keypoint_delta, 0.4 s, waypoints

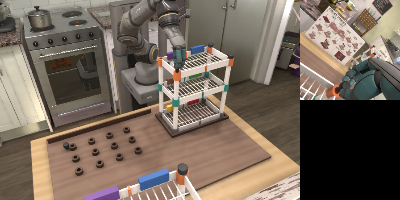R 77 350 697, 0 100 0, 23 0 -97, 13, tips 12 26 104, 21 50 105, 5 52 105. Base. Camera 663, -2 57 82, 100 3 0

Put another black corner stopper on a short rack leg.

R501503502501500489496500514t501511497i498493497m500496498 B500500500
